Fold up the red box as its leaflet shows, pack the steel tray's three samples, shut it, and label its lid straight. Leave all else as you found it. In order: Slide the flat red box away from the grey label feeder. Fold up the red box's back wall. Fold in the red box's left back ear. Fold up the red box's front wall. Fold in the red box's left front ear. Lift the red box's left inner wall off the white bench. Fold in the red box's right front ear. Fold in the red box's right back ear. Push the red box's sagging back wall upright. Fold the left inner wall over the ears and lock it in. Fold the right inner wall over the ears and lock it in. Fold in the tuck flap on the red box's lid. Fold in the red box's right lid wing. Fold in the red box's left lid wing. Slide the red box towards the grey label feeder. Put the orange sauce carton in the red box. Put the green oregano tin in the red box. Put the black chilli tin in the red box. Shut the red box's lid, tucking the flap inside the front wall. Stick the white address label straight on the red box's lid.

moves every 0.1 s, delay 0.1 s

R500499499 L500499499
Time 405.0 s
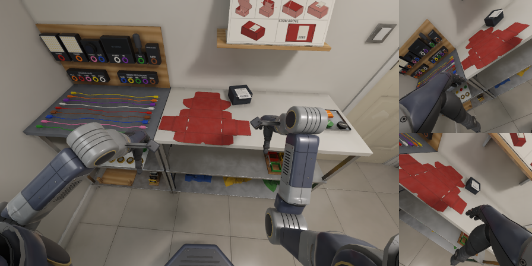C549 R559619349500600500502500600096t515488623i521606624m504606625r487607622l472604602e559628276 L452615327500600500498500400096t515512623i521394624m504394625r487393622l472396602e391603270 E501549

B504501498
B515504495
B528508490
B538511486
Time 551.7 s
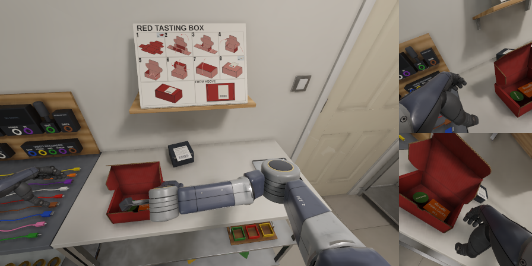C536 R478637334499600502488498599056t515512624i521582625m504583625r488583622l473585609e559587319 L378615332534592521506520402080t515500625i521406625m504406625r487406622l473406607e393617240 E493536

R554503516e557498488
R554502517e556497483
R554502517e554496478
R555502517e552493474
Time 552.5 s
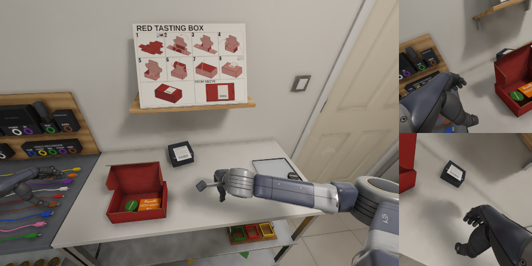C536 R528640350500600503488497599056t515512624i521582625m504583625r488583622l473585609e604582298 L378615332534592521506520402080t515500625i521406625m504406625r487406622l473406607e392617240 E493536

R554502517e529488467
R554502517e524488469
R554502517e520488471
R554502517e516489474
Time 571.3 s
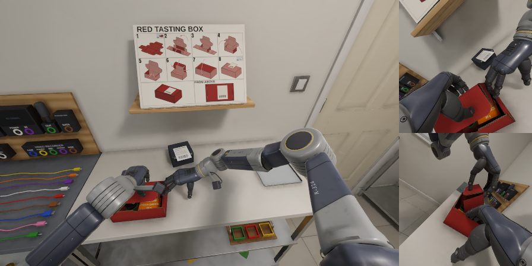C535 R476648350464592486408463489096t515491624i521602625m504603625r487602622l472600605e563565324 L449625343498598522510522403040t515481625i521427625m504426625r487427622l473424609e397615262 E493536

Ri499488502 L499512499509500502500t501498499
L500518496515500502500
Rr500495501 L500520494517500502500
Rm499480503 L500520493516500502500t500498500e509515450
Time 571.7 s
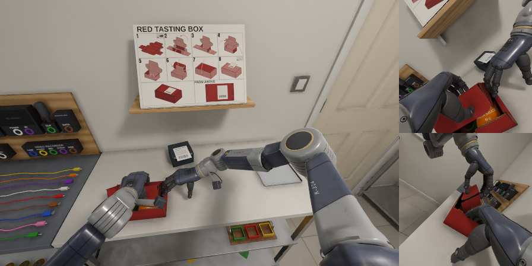C535 R476648350464592486408463489096t515491624i521602625m504603625r488602622l472600605e563565324 L449631341496592540509540409039t515480624i521427625m504426625r487427622l473424609e400624246 E493536

Ri500489503 L500520494514500501500t500497500i500502500r500505500l500505500e505507458
L501518496511500501500t500493500i500504500m500502500e503503469
Rr500496501 L501513499e502501484
Lr500502499e501501496
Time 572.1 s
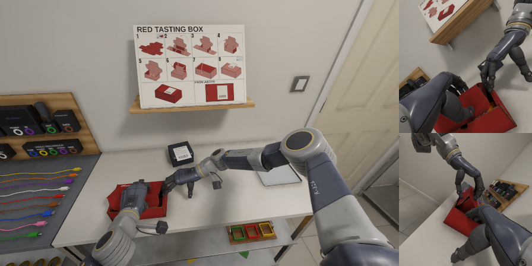C535 R476648350464592487408463490096t515491624i521602625m504603626r487602622l472600605e563565324 L449636339494584555509555417037t514479624i521427626m504426625r487429622l473429609e402626233 E493536

Lr501503499
Rm500479502r501496501 Lt501496499i500503499
L500506502t501498500i500502500m500501500r500501500
L500507498500500500500t500499500i500501500m500501500
R504518498i500489502 L501508493501501500500t500501500i500499500m500499500r499499500l500499500
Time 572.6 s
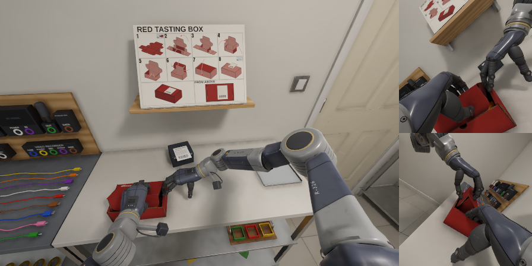C535 R476648350464592486408463490096t515491624i521602625m505603626r488602622l472600605e563565324 L449636338494583555509555417039t514479624i521426626m504425625r487427622l473429609e402625232 E493536

R504507497m499479501r500496501e495491501 L501508491501501501500t500502500i500499500m500498500r500498500l500497500
R504494497e503487499 L501508490t500504500i500498500m500498500r500498500l500496500
R503483497500501492500m499479500e503481499 L501509488498500500500t500505500i500498500m500498499r500497499l500494500
R503475497501504496500i500501500r500503499 L500512487496499500500t500508500i500495499m500494499r501493499l500489500e490492499
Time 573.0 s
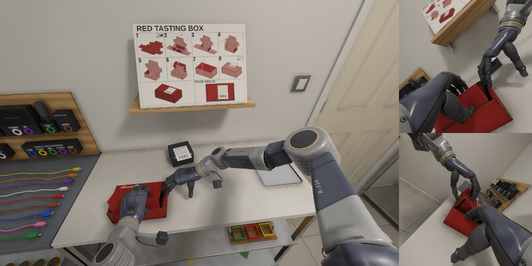C536 R477646348469594486406467489089t515491624i521592627m504598628r488599623l472600605e566561321 L451638334495582556508557418046t514482624i521421626m504421626r487423622l473426609e400624227 E493536

R508478495503512503500i500508499m499486498 L499515488494499500500t501506500i500496499m500495499r501492499e487489506
R513487492506520508500i500510498m499492498r499507498 L500517491492500500500m500496500r501495500e491492507
R515491492507524511500i500512497m499499498 L500517494491500499500r500499500e497497506
R514492492506524511500i500504499m500514500 L501513496493500499500i500501500m500502500
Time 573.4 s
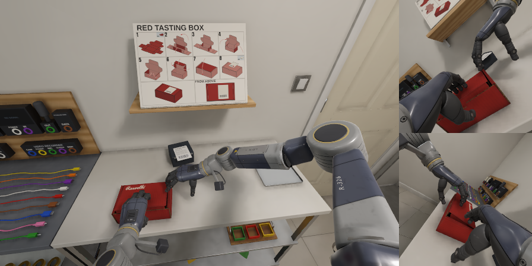C536 R481638346461592499408461508085t515492624i521600626m503584626r488602621l472600605e585562315 L451644329495587548508549413058t515488624i521416625m504415625r488416622l473416609e397621229 E493536

R513493492506523511500m501517500 L500509497496500500500i500502500
R512494492507523511500 Lm500505500
R511493492507523512500m501506499r500500501 Lm500505500
R511493492507523512500 Lm500506500
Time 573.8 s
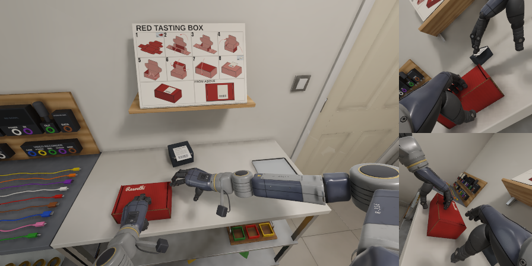C536 R485635344449583524425444534095t515492624i521602625m504601626r487603621l472600605e603590295 L450647328496590544509544411058t515489624i521417625m504414625r488417622l473416609e396620229 E493536

R510494492507524511500e495583427
R508494493506522510500e482568431 Lm500507500
R504495496504512506500e484538459
R500499498501503502500e494512488 L500502499m500507500
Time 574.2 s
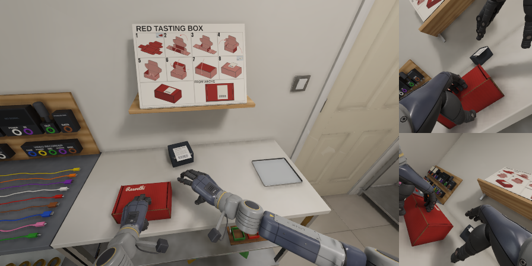C535 R490631343449571549449429549096t515491624i521602625m504602625r487603622l472600605e598618269 L450647329496590544509544411057t515489624i521417625m504415626r487417622l473416609e396621230 E493536

Lm500507499
hold
Lm501507499
hold
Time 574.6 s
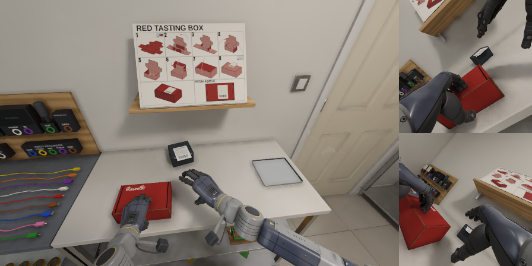C535 R490631343449570549450429549096t515491624i521602625m504602625r487603622l472600605e598618269 L450647329496589544509545411057t515489624i521417625m504417625r488417622l473416609e396621229 E493536

R499500498
Lm500507499
hold
R500500499
Lm500508499
hold
R500501500500501499500
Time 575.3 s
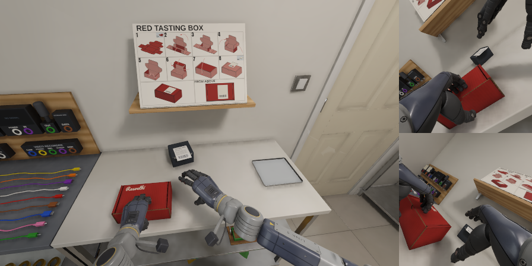C535 R490631343449571549450429549096t515491624i521602625m504602625r487603622l472600605e598619269 L450647329496589545509545411056t515489624i521417625m504417625r488417622l473416609e396621229 E493536

R500506505499502498500
R501514513498505497500e495499511
R503521522498509496500e492499517
R504522531499512496500e489499522
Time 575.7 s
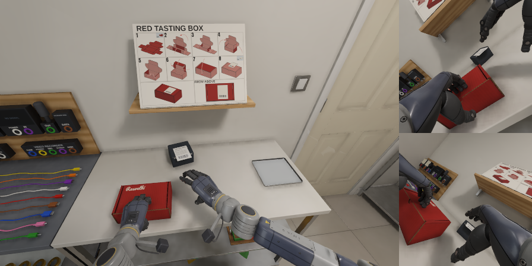C535 R490637349456574551451433555096t515491624i521602625m504602625r487603622l472600605e596619273 L450647329496589545509545411056t515489624i521417625m504418625r487417622l473416609e396621229 E493536

R503520536501514498500e485499526
R501515539504515500500e481499528
R499507539507515502500e478500527
R495497535510513505500e477500525 Lm500507500
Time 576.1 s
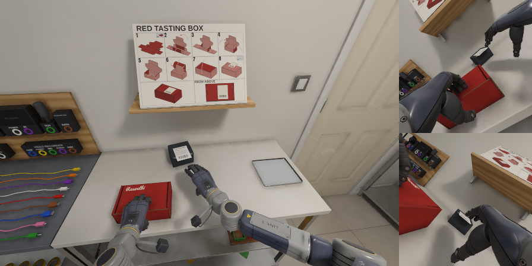C535 R491644366469571563463430561096t515491624i521602625m504602625r487603622l472600605e588618285 L450647329496589545509545411056t515489624i521417625m504418625r488417622l473416609e396621229 E493536

R492490529512511507500e476499522
R489487521512508508500e478499518
R489487514510504507500e482500513
R492490508507502505500e488500509
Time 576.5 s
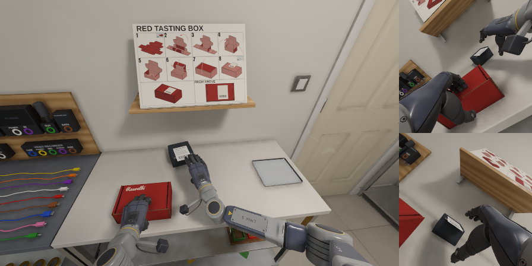C535 R487639377470556577478417552096t515491624i521602625m504602625r487603622l472600605e579618293 L451647329496589545509545411056t515489624i521417625m504418625r488417622l473416609e396621229 E493536

R496494503504501503500
hold
hold
R497508509t500504500i500499500m500497500r500498500l500497502 L500501499
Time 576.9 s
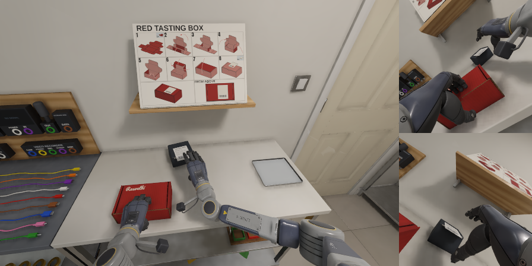C535 R486638379469553579481415549095t515492624i521602625m504602625r487603622l472600605e577618294 L451647329496589545509545411056t515489624i521417625m504418626r488417622l473416609e396621229 E493536

R492516519t500512500i500490500m500488500r500489500l500490504 L500498499498499500500
R491517523500501500500t500512500i500489500m500488500l500490504 L500497499
R491515522t500511500i500490500m500488500r500489500l500492503 L500496499
R492508521t500512500i500490500m500488500r500489500l500489501 L500494499m501501499
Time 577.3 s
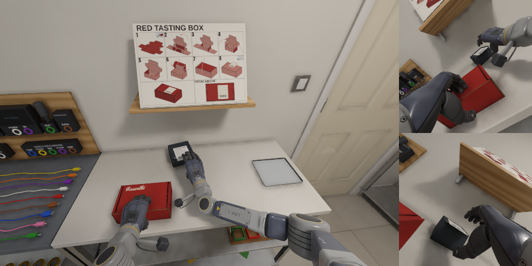C536 R482644388470553579482415550071t515504624i521591626m504590625r487592622l472590609e569616299 L451646328495590543509543410053t515489624i521417625m504424625r487417622l473416609e397621230 E493536

R493502519t500513500i500489500m500488500r500489500l500486501 L501493498m500496500
R493500519t500512500i500490500m500488500r500489500l500488500 L501494498m500494500
R494499518t500510500i500489500m500488500r500488500l500489500 L500495499499500500500
R497499510t500509500i500488500m500488500r500488500l500490500 L500496499
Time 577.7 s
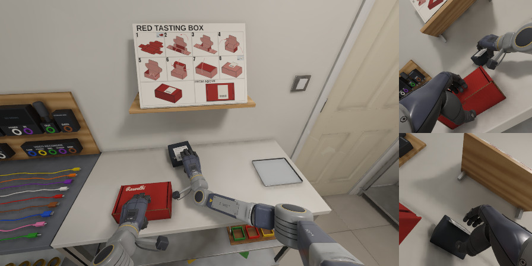C536 R479645397470553579482415550044t515518625i521578626m504575625r487578622l472575609e561613305 L451643328495590542509543410055t515489624i521417625m504419625r487417622l473416609e397621231 E493536

Rt500509500i500487500m500495500r500488500l500496500 Lm500499500
Rt500505500i500493500m500495500r500494499l500497500 L501499499
Rt500504500i500495500m500497500r500496499
Rt500501499i500497499m500499499r500498500
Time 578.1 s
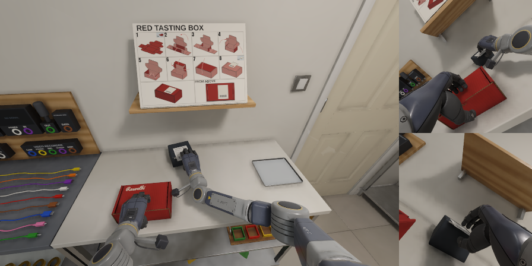C536 R479645398470553579482415550026t515526625i521567626m504567626r487567621l472569610e561613305 L451643328495591542509542410056t515489624i521417625m504418625r487417622l473416609e396621231 E493536

Rt500506499i500495499m500498500
Rt500502500i500500499m500499500 L501500499
R501500500i500501500 L502500498
hold
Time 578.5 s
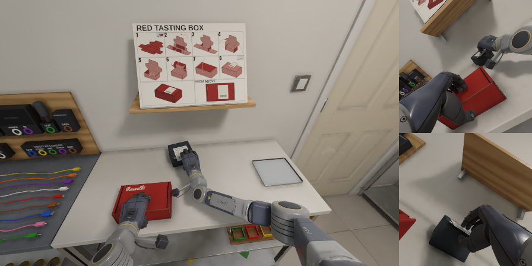C536 R479645398470553579482415550021t515529624i521564625m504565625r487566622l472569610e561613305 L451643328495591542509542410056t515489624i521417625m504418625r487417622l473416609e397621231 E493536

hold
hold
Rt500505500i500496500m500495500r500494500l500494500 L500489499t500491500i500509500m500508500r500508500l500507500
L500478499t500488500i500512500m500511500r500512500l500511500
R500498499t500505500i500496500m500495500r500494500l500494500 L501474499t500488500i500512500m500512500r500512500l500510500
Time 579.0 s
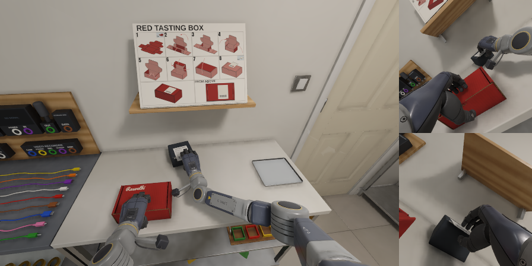C536 R479645398470553579482415550018t515531624i521563625m504563625r487563622l472566610e561613305 L451640328496591542509542410048t515485625i521422625m504422625r487421622l473420610e397621232 E493536

R500496499t500505500i500496500m500495500r500494500l500494500 L501476499500501500500t500500499i500501500m500500501r500506500
R500490501t500504500i500496500m500495500r500494500l500494500 L496484502497508501500t500496499i500502500m500501500r500505500l499505500
R500485502t500505500i500495500m500495500r500494500l500494500 L491493505495516503500t500499500i500502500m500503500l499502500
R499481503t499505500i500495500m500495500r500494499l500494500e503492506 L489496506494519503500i500504500l500503500
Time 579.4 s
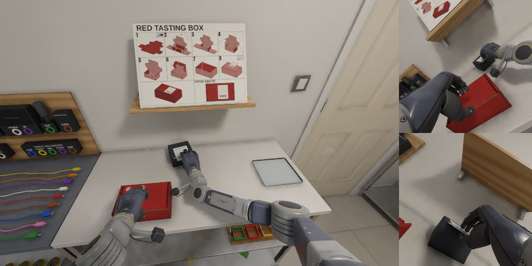C536 R478642398470553579482415550006t516536625i521558625m504557625r487556622l472558610e561612305 L450631329498592539501539408035t515478624i521428625m504428625r487431622l472429610e391616235 E493536

R498478504t499505500i500495500m500495500 L489495505494519502500t500497500i500504500m500504500
R499475504t500506500i500495500m500496500 L491494505494519502500t500498500i500501500m500501500
R501473502t500504499i500499500m500499499r500497500l500497499 L491495505493518502500t500492499i500503500m500502500
R502468500t501509496i500498498m500499498 L491495505493518502500t499500500i500500501m500501500
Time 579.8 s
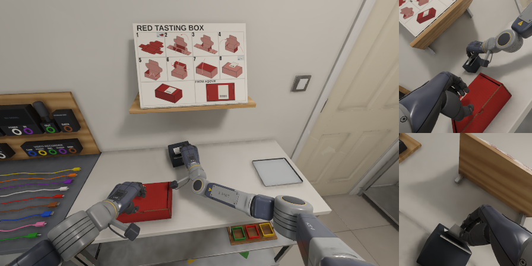C536 R478633400470553579481415550000t515540625i521553626m504552626r487551621l472553610e564609307 L445630331504595530472530409027t515475624i521432625m504432625r488432622l473430610e377592239 E493536

R501468495t501513494i499495497m500498498 L492495505493519502500t500495499i500503499m500502499
R494477483500501499500t501513495i499493497m500496498e504497501 L491495505493518502500t500502501i500500501m499500500
R487488471500503499500e497503499 L491495506494516502500i500500499m500499500e498460515
R481497462501504499500e490510496 L491495506494517502500i500499501m500499501e501491510
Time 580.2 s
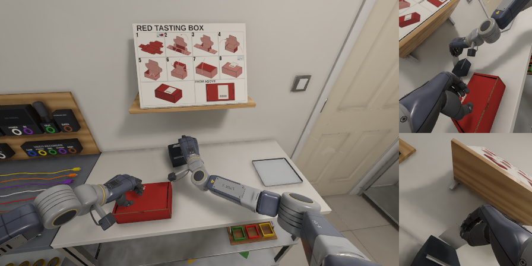C536 R476622395472553580481415550000t515542624i520554625m504553625r487549622l472551609e566608307 L440628334507598518447519417023t515472624i521434626m504434625r488432622l473430610e372567246 E493536

R477501457501504498500e484513494 L491495505493519502500
R475502454500505498500e479513493 L492494505493519502500
R476501454501505499500e476512494 L493495504494519502500
R477501454501505498500e474511494 L493495505494519502500
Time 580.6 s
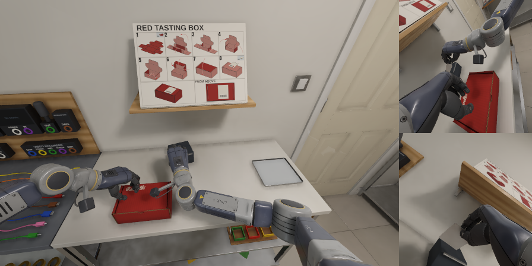C536 R466622377479554582483416551000t515542624i520554625m504553625r487549621l472551609e558614304 L436626336507600506426509434025t515474625i521433626m504433626r488432622l473430610e373569252 E493536

R477501454500505498500e471509494 L492495506493519503500
R476501454500505499500e468507493 L488497507494517503500
R476501454501505498500e465506492 L483500510495514502500
R476501455501505498500e464504491 L475506514497509501500
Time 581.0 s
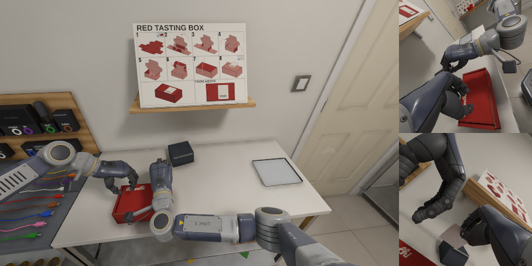C536 R455623356486554583485416552000t515542624i520554625m504553625r487549621l472551609e544618301 L431624339504600495410502456025t515474625i521433626m504433626r488432622l473430610e376570262 E493536

R477501456501505499500e463502490 L469511517
R486500470500503499500 L477509512
R496500488 L492503504
R501499498500500500500
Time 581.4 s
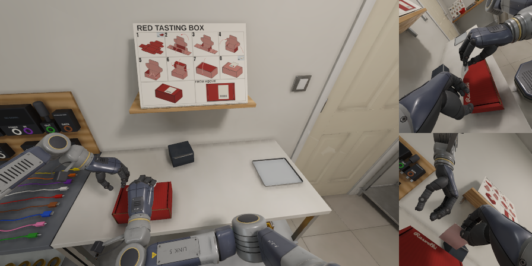C536 R448623341492553584486416552000t515542624i520554625m504553625r487549621l472551609e534618298 L421628345504600493408501461025t515474625i521433626m504433626r488432622l473430610e379573266 E493536

R502499500
hold
hold
hold
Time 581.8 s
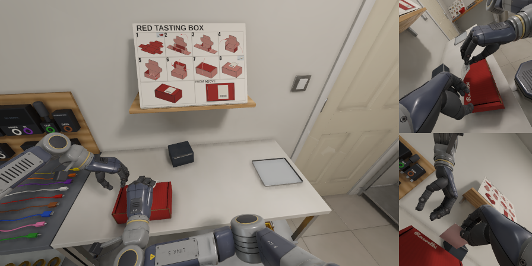C536 R448623341492553584486416552000t515542624i520554625m504553625r487549621l472551609e533618298 L421628345503600493408500461025t515474625i521433626m504433626r488432622l473430610e378573266 E493536

R501499500 L500499499
hold
hold
hold
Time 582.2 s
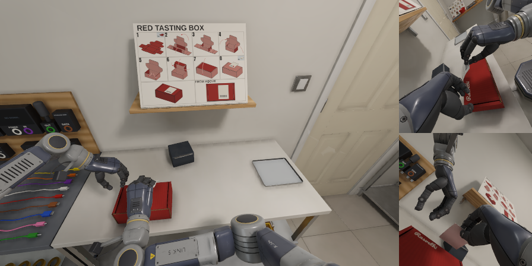C536 R448623341492553584486416552000t515542624i520554625m504553625r487549621l472551609e534618298 L420628345503600493408500460025t515473625i521433626m504433626r488432622l473430610e378573266 E493536

R501510502500499500500
R501520503500498500500t500511496i500492497
R502520496
R503516487
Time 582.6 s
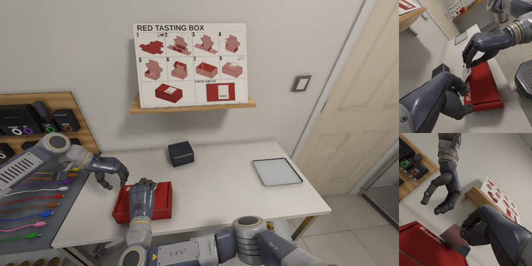C536 R448631341491553584485416552000t515542624i521553625m504553625r487549621l472551609e535620296 L420628345503600493408500460025t515473625i521433626m504433626r488432622l473430610e378573266 E493536

R503516485
R502517488
R502518491
R501515494 L501499499
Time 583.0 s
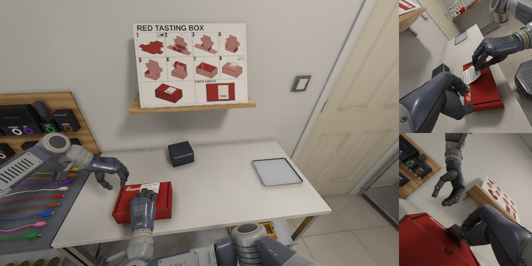C536 R448638336491553584485416552000t515542624i521553625m504553625r487549621l472551609e535623293 L420628345503600493408500461025t515474625i521433626m504433626r488432622l473430610e378573266 E493536

R501509497e498500500
Re499498502
Rr501497499
hold
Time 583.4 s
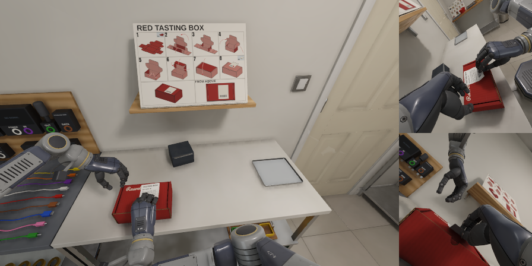C536 R448640336491553584485416552000t515542624i521553625m504553625r487549622l472551609e534623293 L420628345503600493408500461025t515473625i521433626m504433626r488432622l473430610e378573266 E493536

hold
hold
R502500499
hold
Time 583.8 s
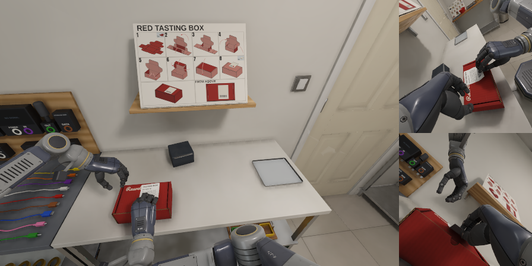C536 R448640336491553584484416552000t515542624i521553625m504553625r487549622l472551609e534623293 L420628345503600493408500461025t515474625i521433626m504433626r488432622l473430610e378573266 E493536

hold
hold
R502499498 L520504503
R502499497 L539509508500499500500
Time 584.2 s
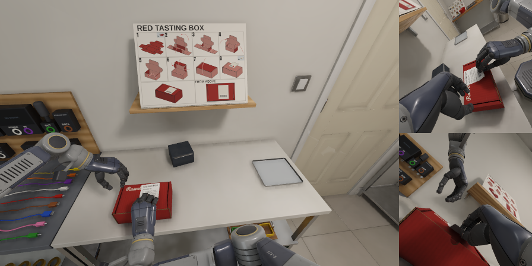C535 R449640336491553584484416552000t515542624i521553625m504553625r488548622l472551609e535623293 L426630346503600493408500460025t515474625i521433626m504433626r488432622l473430610e379573267 E493536

R502499497 L547511510e511504519
R501499497 L543510509500499500500e511502518
R501500497 L526506504e507500511
L509501500e503502504
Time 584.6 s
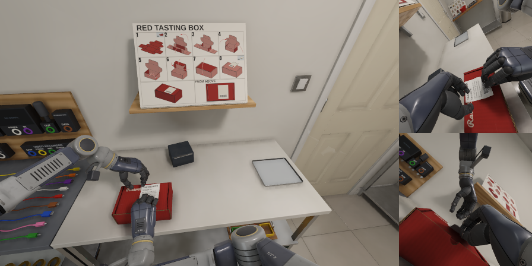C536 R448640335491553584485416552000t515542624i521553625m504553625r488548622l472551609e534623292 L440633349503600493409500459025t515473625i521433626m504433626r488432622l473430610e383574275 E493536

R500499498 Le501501501
hold
hold
L479506489
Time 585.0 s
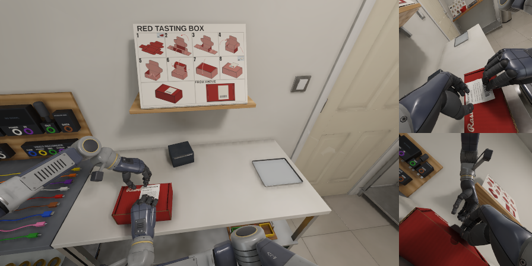C536 R448640335491553584484416552000t515542624i521553625m504552625r488548622l472551609e534623292 L440633350504600493409501459025t515473625i521433626m504433626r488432622l473430610e383575275 E493536

L460513480501501500500
L472520485501501500500e493513483
R501498500 L494524494e501510499
R502492504 L503516499
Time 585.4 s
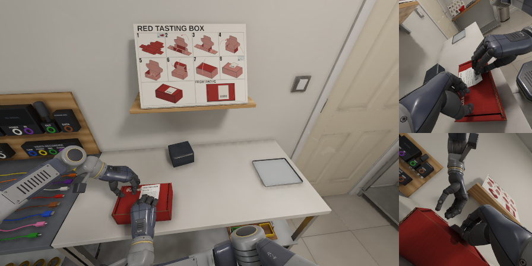C535 R449640335491553584484416552000t515542624i521553625m504552625r488548621l472551609e535623293 L429642344504600494408501460025t515473625i521433626m504433626r488432622l473430610e381580268 E493536

R502485509
R500482511t500511496i500494497m500497499r500501500
R498482511 L501503500i500500499
R498481511 Lt500499499m500497501
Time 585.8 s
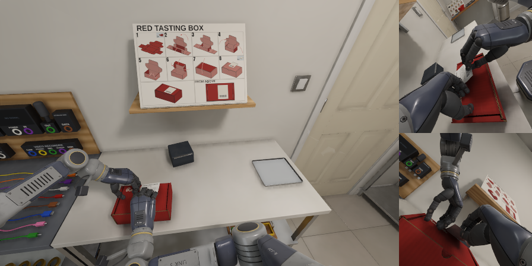C535 R448632340491553584485416552000t515542624i521553624m504553625r488548621l472551609e534621295 L429642345504600494408501460025t515474625i521434625m504435624r488432622l473430610e380580268 E493536

R500480510 Lt500498499
R501478506 L501503499m500496502
R501477501e500492508 Lm499496502
R501485499 Lt500497499m500498501
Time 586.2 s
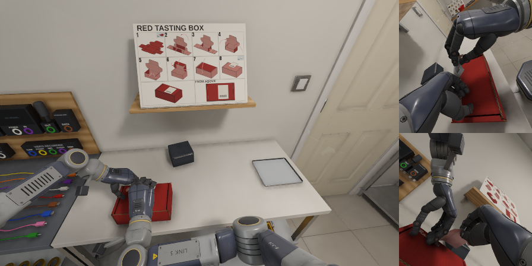C535 R448623342491553584485416552000t515542624i521553624m504553625r488548621l472551609e535618298 L429642345504600494408501460024t515473624i521434625m504435624r488432622l473430610e380580268 E493536

Lt500493499i500503500m500499501
Lt500493499m500500501
R501500499 Lt500493499i500504499
R501499499 Lt500505501i500498500m500497502
